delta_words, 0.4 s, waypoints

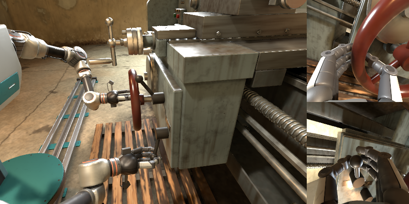R -7 524 522, 86 20 47, -51 30 80, 17, tips 0 -22 144, 23 5 143, 0 13 146, -23 8 144. L -119 462 924, 99 0 16, 15 -29 -94, 24, tips 0 24 145, 23 -15 147, 0 -18 147, -23 -16 147. Camera 989, -1 48 88, 100 2 0

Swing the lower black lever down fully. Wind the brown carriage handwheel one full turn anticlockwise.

R left 10 down 5 away 31 tipaway 14 cw 3 tipleft 8 close 13t500508497i500504501m500499499r500501500 L left 1 up 1 near 1 tipaway 0 close 15t500477491i500515495m500515494r500515494
